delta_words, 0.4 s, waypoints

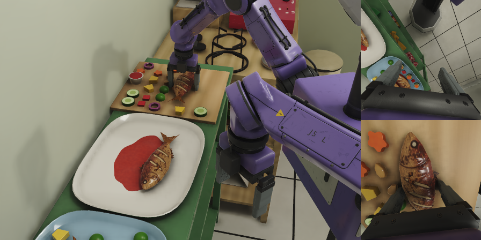R 11 817 1285, 0 100 0, 97 0 -23, 87. L 112 578 533, 0 100 0, 56 0 -83, 94. Base. Camera 844, 0 61 79, 100 0 0

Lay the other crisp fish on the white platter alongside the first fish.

R right 0 tipaway 0 close 4 L right 0 B500500500
